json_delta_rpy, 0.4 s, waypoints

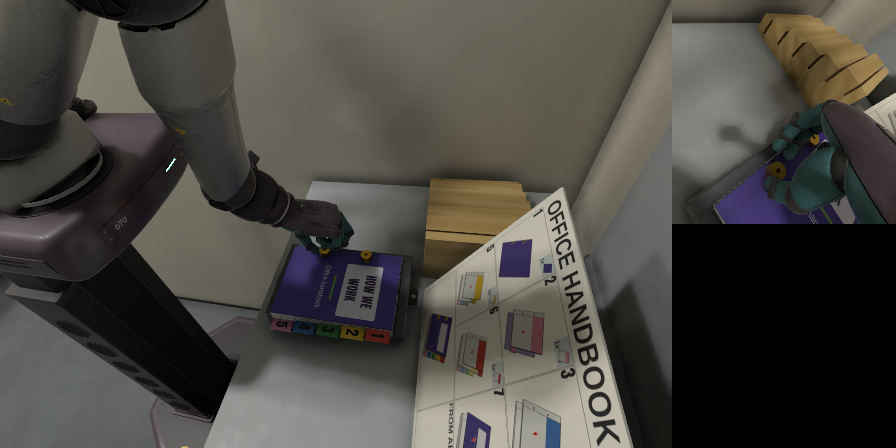R 350 139 69, 0 1 -100, 89 46 0, 26, tips 15 26 124, 24 68 125, 7 67 125, -10 40 66, -22 39 59. Base. Camera 535 -267 586, -25 64 -72, 97 22 -13

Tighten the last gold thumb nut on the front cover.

{"arm": {"position": {"x": -1.4, "y": -5.9, "z": -0.4}, "rotation": {"roll": -0.1, "pitch": 0.0, "yaw": 16.0}, "thumb": {"thumb_x": -0.8, "thumb_y": -0.2, "thumb_z": -0.2}, "index": {"index_x": 0.0, "index_y": 0.7, "index_z": 0.1}, "ring": {"ring_x": 0.0, "ring_y": 0.0, "ring_z": -0.2}, "little": {"little_x": 0.3, "little_y": -0.1, "little_z": -0.4}}, "base": {"forward": -0.1, "left": 0.0, "turn_left": 0.0}}
